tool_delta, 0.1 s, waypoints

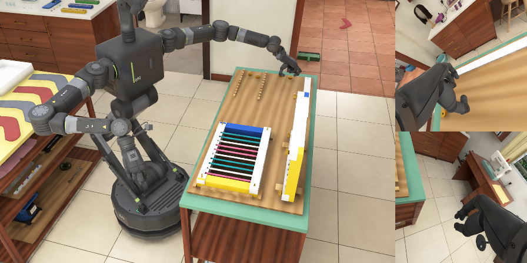R -249 1029 989, 1 100 -1, 46 -1 -89, 9, tips 15 29 125, 24 51 126, 7 55 125, -10 43 56, -21 41 51. L 492 1067 1807, 0 100 0, -100 0 5, 30, tips 16 -16 107, 16 -78 107, 6 -44 75, -10 -40 66, -21 -39 60. Base. Camera 1171, -2 63 78, 100 3 0

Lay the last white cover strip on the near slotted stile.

R500500500500500500499t500500500i501502500m500500500r500500500l500499501 L500500500500500500501t500501501i500500501m500500500r500500500l500500500 B494524476
